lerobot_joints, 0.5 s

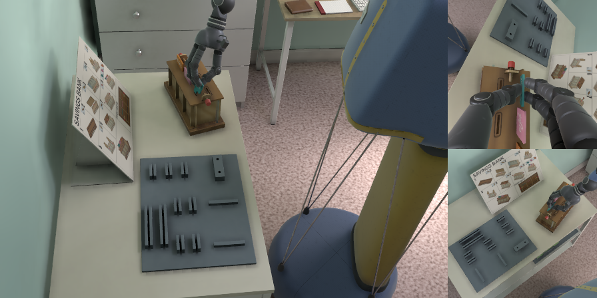R joints 79 56 -94 129 -47 -12 122, 616 -89 979, 19 55 -82, 80 39 45, 0, tips 0 -10 176, 15 10 177, -15 9 178. Torso joints 790. Camera 465 1281 2110, 3 -69 -73, -99 -10 6
{"j1.pos": 79.4, "j2.pos": 56.1, "j3.pos": -94.4, "j4.pos": 128.9, "j5.pos": -47.4, "j6.pos": -11.6, "j7.pos": 122.3, "grip.pos": 0, "thumb_x.pos": 0.0, "thumb_y.pos": -10.2, "thumb_z.pos": 176.0, "index_x.pos": 15.2, "index_y.pos": 10.0, "index_z.pos": 177.4, "middle_x.pos": -15.2, "middle_y.pos": 9.3, "middle_z.pos": 177.8, "t1.pos": 789.7}

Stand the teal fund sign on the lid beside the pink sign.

{"j1.pos": 77.7, "j2.pos": 57.0, "j3.pos": -94.6, "j4.pos": 129.5, "j5.pos": -45.1, "j6.pos": -13.9, "j7.pos": 119.7, "grip.pos": 0, "thumb_x.pos": 0.0, "thumb_y.pos": 19.5, "thumb_z.pos": 158.0, "index_x.pos": 15.2, "index_y.pos": -11.4, "index_z.pos": 166.1, "middle_x.pos": -15.2, "middle_y.pos": -14.0, "middle_z.pos": 165.6, "t1.pos": 789.7}
